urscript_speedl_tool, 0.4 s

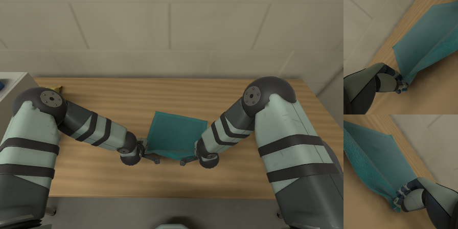R 117 688 330, 1 100 -1, 5 1 100, 3, tips 15 34 103, 17 51 106, 4 49 105, -11 48 102. L -122 683 341, 1 100 1, 0 1 -100, 0, tips 14 -38 105, 19 -46 107, 3 -41 105, -10 -38 102. Base. Head 0 50. Camera 716, 0 77 64, 100 0 0

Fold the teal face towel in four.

speedl(in_tool([-0.008, -0.018, 0.004, -0.02, 0.00, 0.11]), a=5) # right
rq_move(203) # right
set_thumb([0.000, -0.006, 0.001]) # right
set_index([0.001, 0.008, 0.000]) # right
set_middle([0.000, 0.008, 0.000]) # right
set_ring([0.000, 0.008, 0.000]) # right
speedl(in_tool([0.000, 0.000, 0.000, 0.00, 0.00, 0.00]), a=5) # left
rq_move(255) # left
set_thumb([0.000, 0.000, 0.000]) # left
set_index([0.000, 0.000, 0.000]) # left
set_middle([0.000, 0.000, 0.000]) # left
set_ring([0.000, 0.000, 0.000]) # left
set_base([0.000, 0.000, 0.000])
set_head([0.00, 0.00])
